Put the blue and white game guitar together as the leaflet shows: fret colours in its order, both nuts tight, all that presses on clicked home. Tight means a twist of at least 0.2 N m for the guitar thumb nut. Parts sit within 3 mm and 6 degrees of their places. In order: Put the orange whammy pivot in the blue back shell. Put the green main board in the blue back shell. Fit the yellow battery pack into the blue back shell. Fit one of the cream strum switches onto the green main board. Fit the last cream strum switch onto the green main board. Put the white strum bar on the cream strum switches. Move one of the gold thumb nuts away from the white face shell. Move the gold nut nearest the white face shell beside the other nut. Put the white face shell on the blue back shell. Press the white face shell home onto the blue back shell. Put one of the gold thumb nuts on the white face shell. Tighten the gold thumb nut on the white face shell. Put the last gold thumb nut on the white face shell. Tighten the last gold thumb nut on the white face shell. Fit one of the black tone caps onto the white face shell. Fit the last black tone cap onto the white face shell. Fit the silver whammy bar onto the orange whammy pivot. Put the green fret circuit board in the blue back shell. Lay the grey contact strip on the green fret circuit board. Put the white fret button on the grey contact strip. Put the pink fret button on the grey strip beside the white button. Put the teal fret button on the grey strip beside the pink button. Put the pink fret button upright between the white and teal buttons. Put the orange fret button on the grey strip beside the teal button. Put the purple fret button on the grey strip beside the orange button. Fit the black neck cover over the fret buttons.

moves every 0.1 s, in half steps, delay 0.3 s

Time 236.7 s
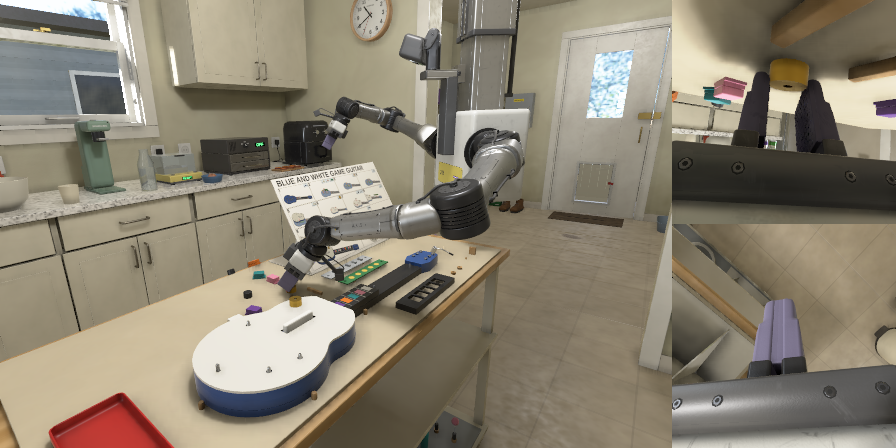C515 R489526642448585494482496598000e568501703 L463601469442581511481500402024e559543426

L510442480504484493500
L521436459504478488500
L533442436504474488500
L542460418504472488500
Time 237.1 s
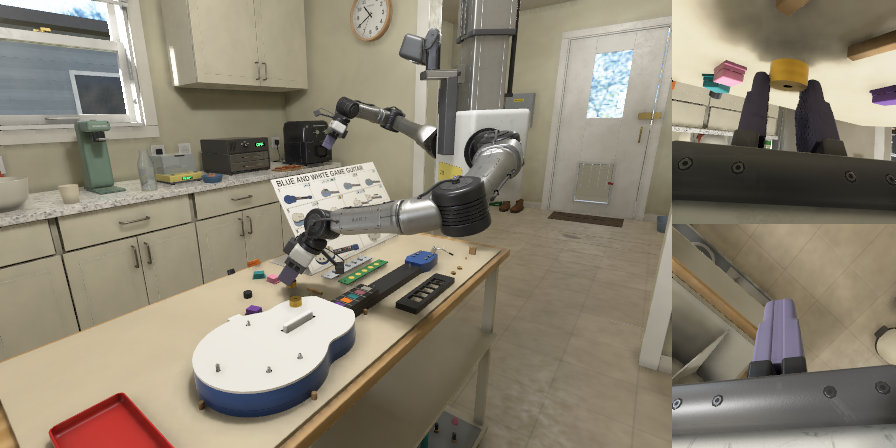C515 R489526642448585494482496598000e568501703 L464594468444582509487501401024e560540425

L546476409504470488500
L548484405504470488500e549476473
L548486405503470490500
L548486405500468491500
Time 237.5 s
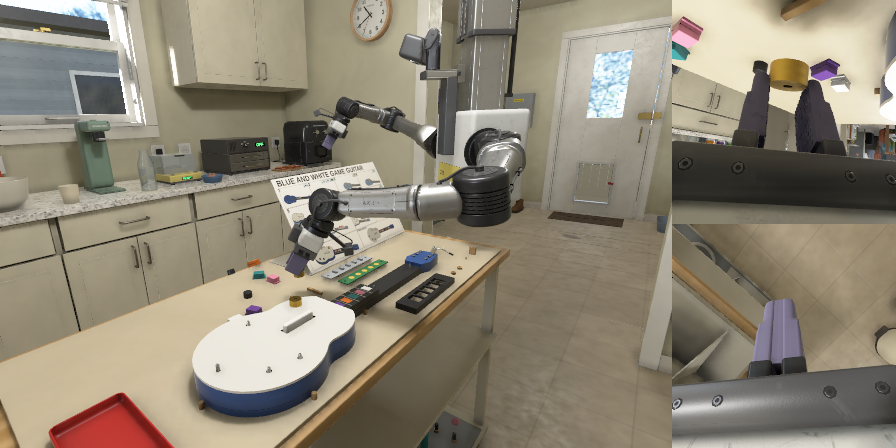C515 R489526642448585494482496598000e568501703 L474584448451587499511505401024e570535418

L549488404500468491500
L549486404500468491500
L548486405500470491500
L548486405499468493500
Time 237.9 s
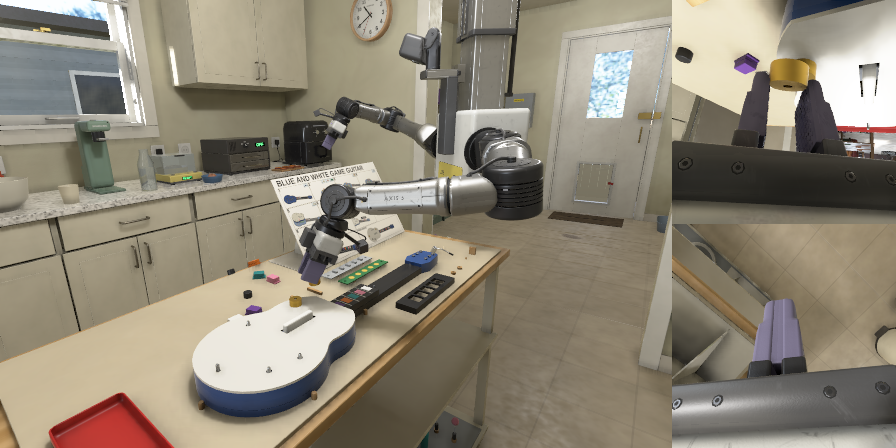C515 R489526642448585494482496598000e568501703 L483581430458590490532505405024e581531413

L549486404498468495500
L548486405497468496500
L548486405497468496500
L548484405496468496500
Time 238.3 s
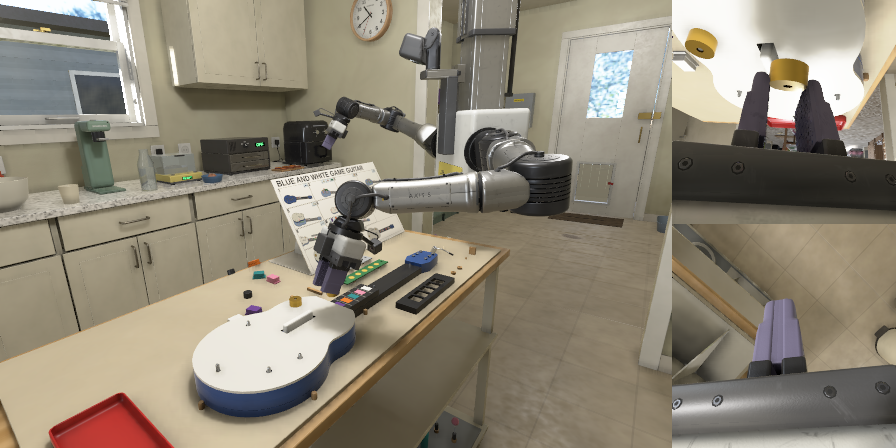C515 R489526642448585494482496598000e568501703 L494578409466592481554502416024e591529411

L548484405495468497500
L549486404494468499500
L549486404494468499500
L548484405493468501500
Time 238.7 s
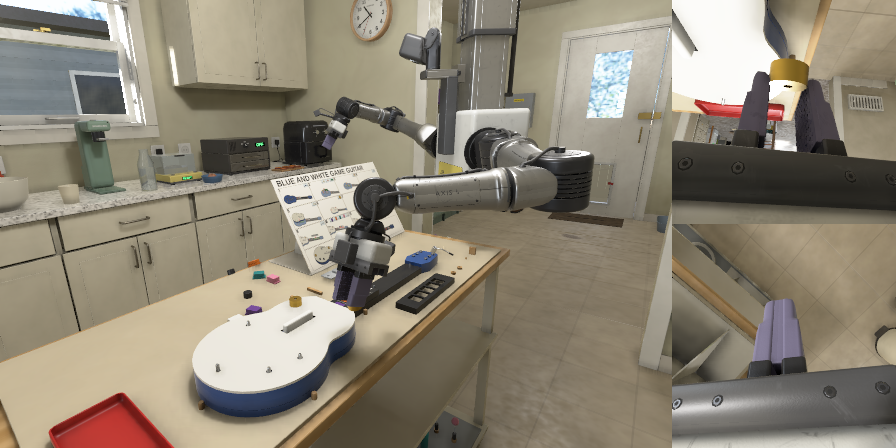C515 R489526642448585494482496598000e568501703 L504575388474592471573499431024e597527409

L547484407493468501500
L550484406493470501500
L551484405492470503500
L549484404489468504500
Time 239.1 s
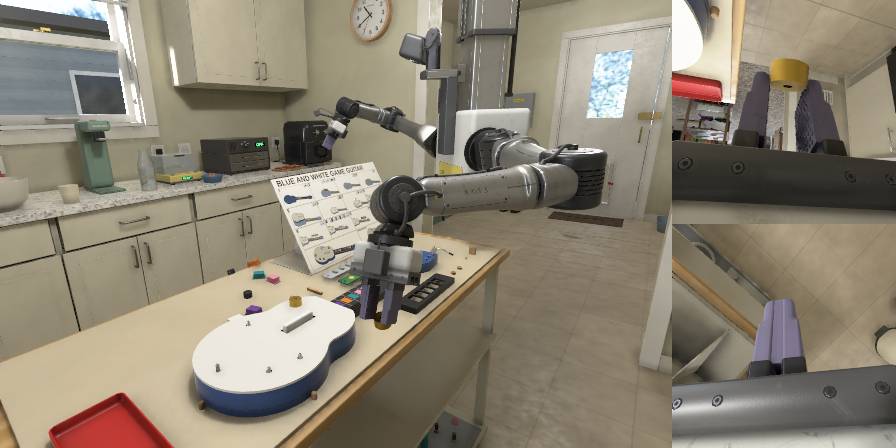C515 R489526642448585494482496598000e568501703 L515572367483591462587496451024e601526409

L548484405489468504500
L547484407489470504500
L547484407488472505500
Re500502500 L547484407487472504500e469496504
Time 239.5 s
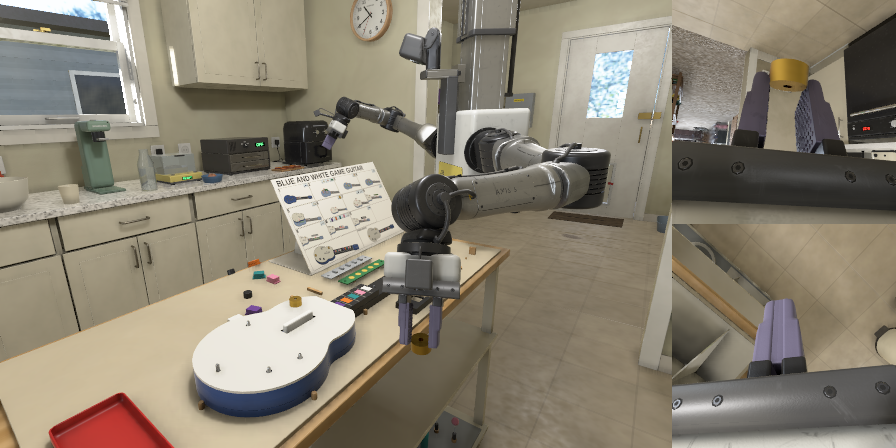C515 R489526642448585494482496598000e568501703 L527568343492587452597496476024e601526409

L543484410487472504500e456494507
L535484426488478505500
L524490449491484504500
L512494472
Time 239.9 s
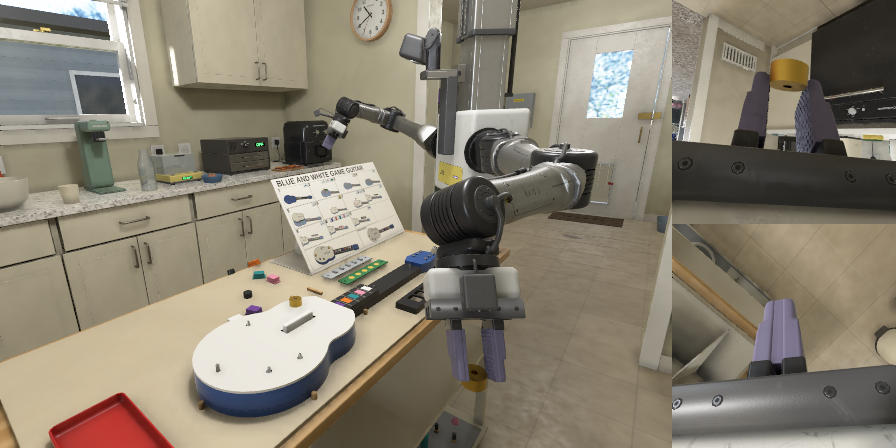C515 R489526642448585494482496598000e568501703 L538565323500583444600498497024e594526410

L503498490497498501500
hold
hold
L499500502500500500500
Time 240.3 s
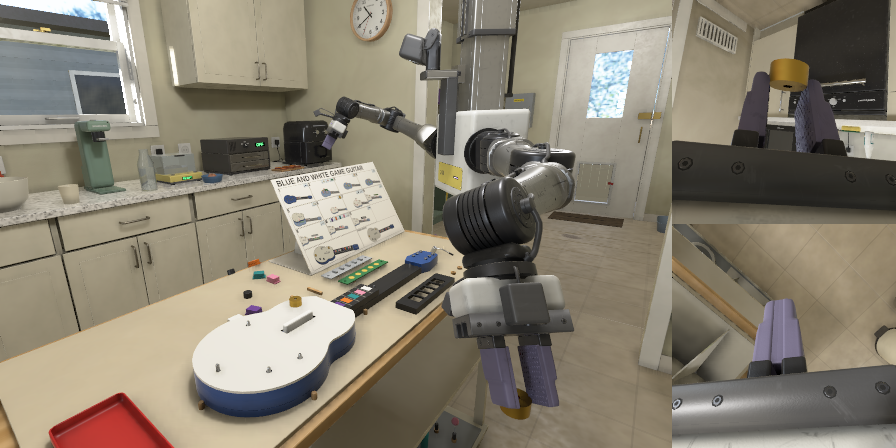C515 R489526642448585494482496598000e568501703 L540563318501581441600500503024e588526411

hold
B501499496
B504495484
L497500501 B509491467
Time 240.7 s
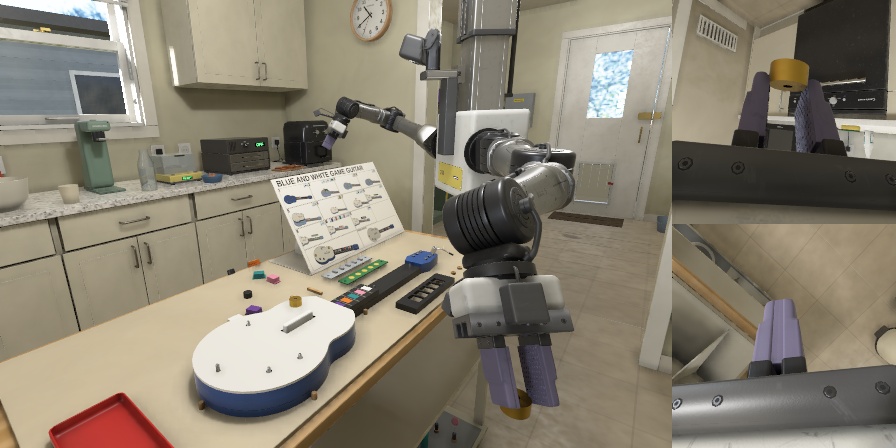C515 R489526642448585494483496598000e568501703 L540563319501581441600500502024e588526411

B514488451
B517485440
B519483435
B520485436
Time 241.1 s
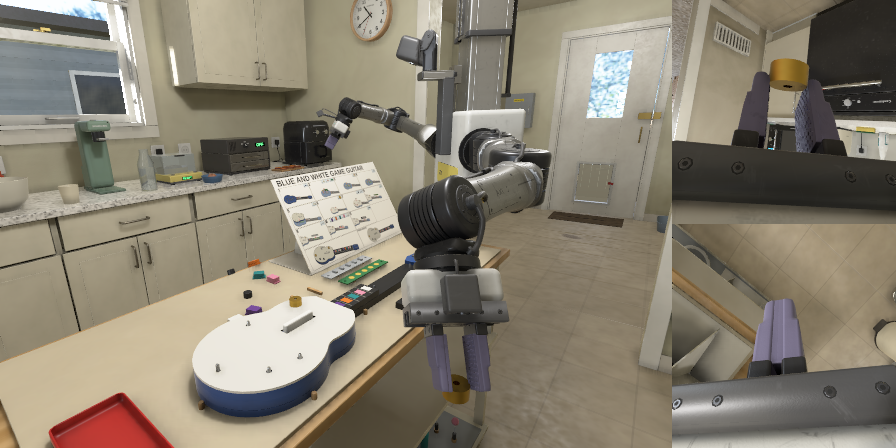C515 R493527656448585499491496600000e577501710 L515563329496581441600500493024e571526417

B519488442
B515490452
B511494466
B506498483
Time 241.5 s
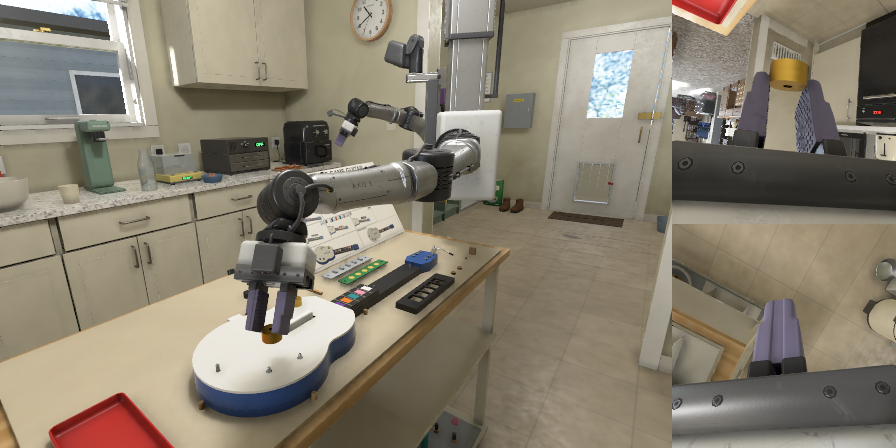C515 R506526687449585510512496599000e598501721 L458563363484581443596500473024e535526435

hold
hold
hold
hold
